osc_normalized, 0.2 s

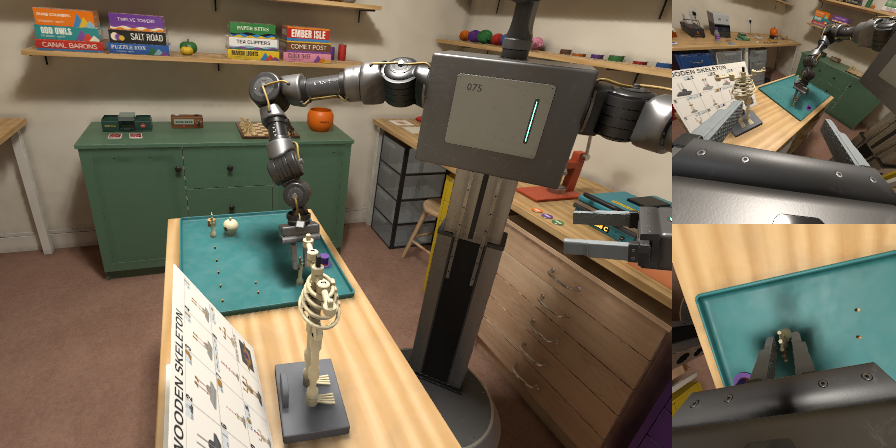R 303 -417 75, 18 19 -97, 73 -68 0, 22. L 526 183 467, -13 -95 -28, -99 13 0, 110. Base. Camera 1179 77 726, -81 -36 -45, -44 89 8

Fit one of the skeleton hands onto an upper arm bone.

[0.000, 0.000, -0.002, 0.001, -0.013, -0.014, 1.00, 0.000, 0.000, 0.000, 0.000, 0.000, 0.000, -1.00, 0.000, 0.000, 0.000]
